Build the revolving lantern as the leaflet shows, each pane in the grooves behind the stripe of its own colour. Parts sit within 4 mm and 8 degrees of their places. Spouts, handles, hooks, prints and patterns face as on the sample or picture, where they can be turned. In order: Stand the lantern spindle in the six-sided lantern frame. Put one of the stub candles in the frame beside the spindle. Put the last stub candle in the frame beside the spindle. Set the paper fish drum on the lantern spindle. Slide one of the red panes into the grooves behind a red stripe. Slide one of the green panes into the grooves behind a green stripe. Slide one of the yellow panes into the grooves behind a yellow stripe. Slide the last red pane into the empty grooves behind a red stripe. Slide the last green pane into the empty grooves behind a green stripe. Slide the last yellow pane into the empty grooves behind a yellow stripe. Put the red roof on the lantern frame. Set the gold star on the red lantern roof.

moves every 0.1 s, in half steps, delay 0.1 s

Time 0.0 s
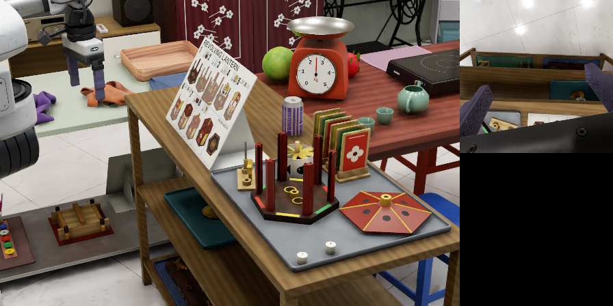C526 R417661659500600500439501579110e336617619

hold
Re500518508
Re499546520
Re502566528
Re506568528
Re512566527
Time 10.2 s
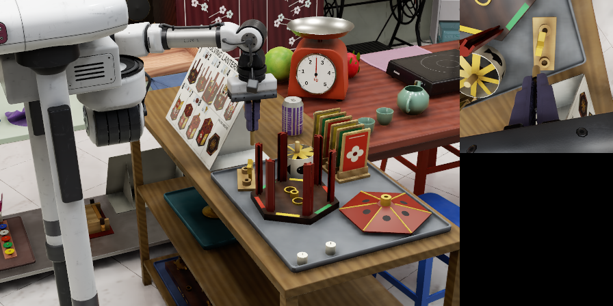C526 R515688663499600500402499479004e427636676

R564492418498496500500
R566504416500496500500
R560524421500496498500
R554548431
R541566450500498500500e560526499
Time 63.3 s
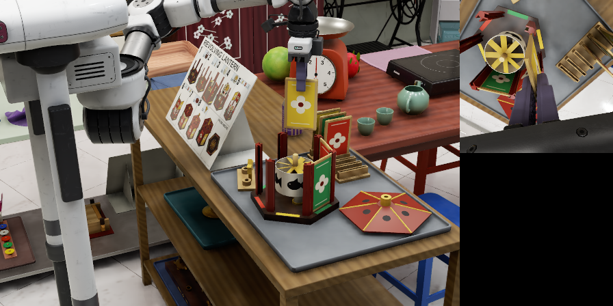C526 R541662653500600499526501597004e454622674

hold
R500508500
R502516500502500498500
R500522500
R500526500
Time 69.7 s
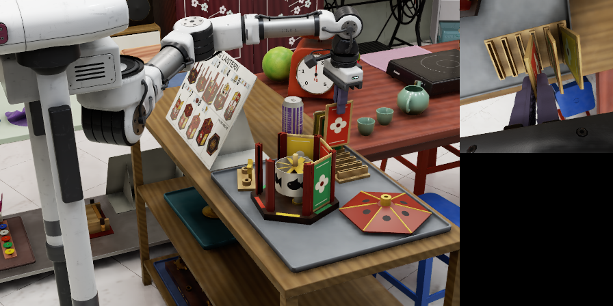C526 R567683681497600507461492592004e478631669

R476406467498480500500e482450495
R461414454498468498500
R449430443496456498500
R438450435496448500500
R430466430496442500500e436466507
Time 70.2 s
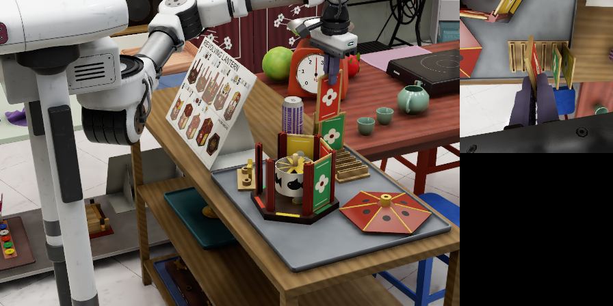C526 R554661666496600504430494571004e469620670

R426476426496438498500e430464506
R424478424496438498500e428468504
R424482424496438498500e430470500
R426484424498438498500e432472498
R426482424498438498500e438492503
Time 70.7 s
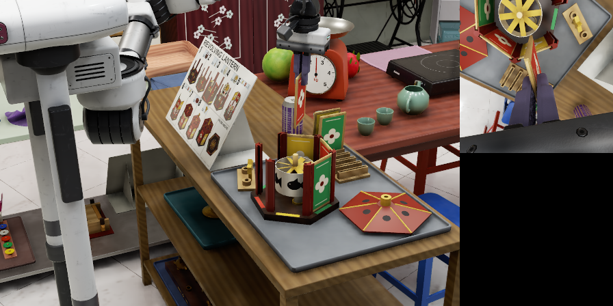C526 R536656648497600501404497528004e450611670

R426482424498438496500e440492499
R428490428498440496500e446500501
R436500435498446498500e456506502
R453522454498460498500e470512504
R473542473498476500500
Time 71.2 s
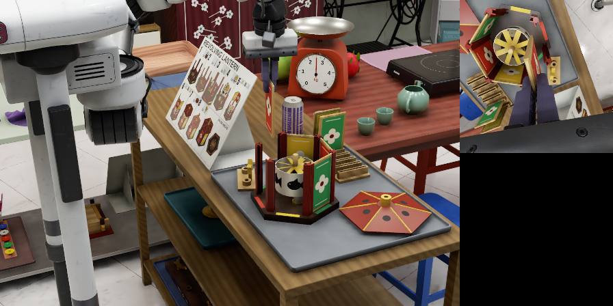C526 R519655632500600500402500479004e437611671

R487540487498488500500
R496526494
R500510500
hold
hold
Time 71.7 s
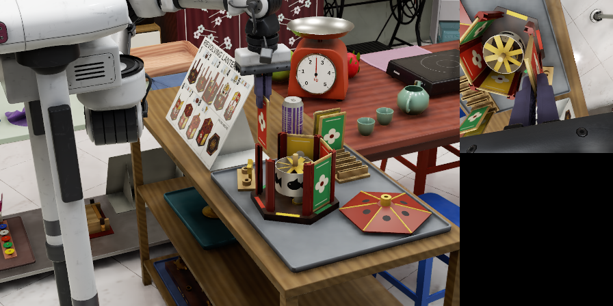C526 R517661630500600499403500474004e436613671

hold
R500508500
R500516500
R500522500
R500524500
R500534500
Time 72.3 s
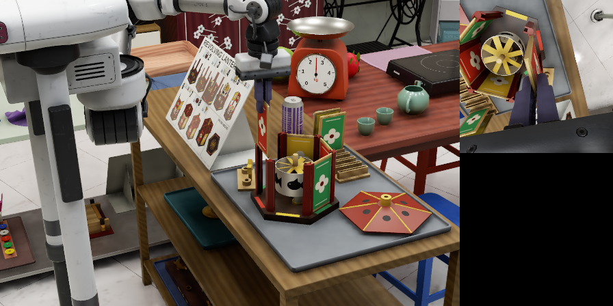C526 R517666630500600499403500474004e436615672

R500546500
R500562500e504520506
R500576500e502524508
R500582500
R500580500
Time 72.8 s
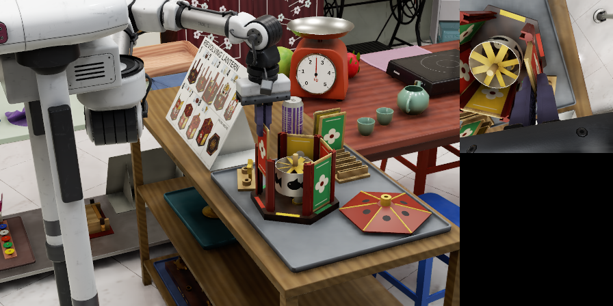C526 R517683630500600499403499474004e437621674

R500572498
R500560500
R500540500
R500522500
hold
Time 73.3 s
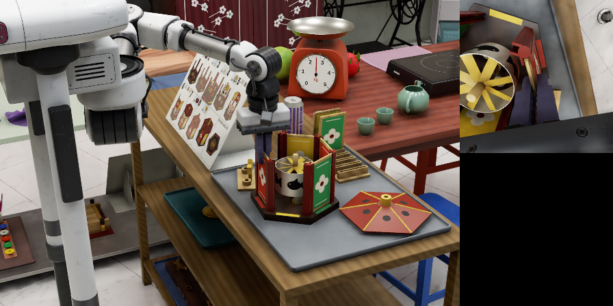C526 R517697630500600499403500474004e439628676

hold
hold
R500500500500500500512
hold
hold
hold
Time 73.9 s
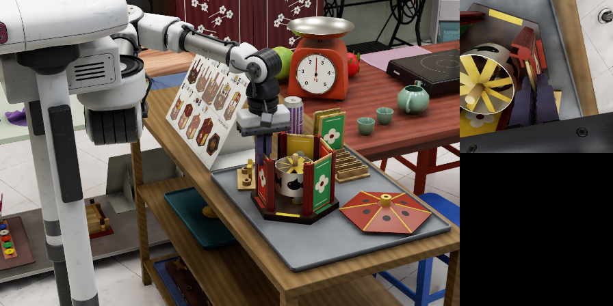C526 R517697630500600499403500474016e439628676

hold
hold
R500492500
R500480500
R502456504500504500500e494474494
R509426512500508500500
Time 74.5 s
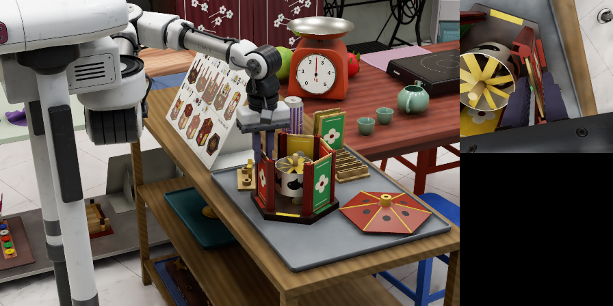C526 R517692630500600499403500475016e438625676

R521412527500518502500
R539420546500532502500
R554444563500546502500
R562472577500556504500
R569494584500562504500e554518503
